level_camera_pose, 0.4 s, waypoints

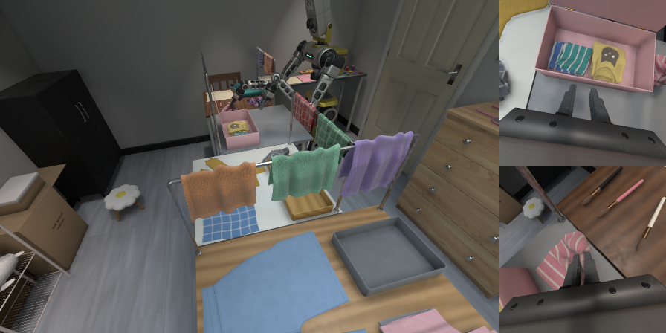R -200 711 1712, -60 79 15, 30 5 95, 9. L 37 594 1354, -51 85 -10, -20 0 98, 26. Base. Camera 1583, -4 64 77, 100 6 0
R450678678440579515530505595009 L509648589449585490480500598026 B500500500

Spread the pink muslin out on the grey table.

R452671676438578512524504597006
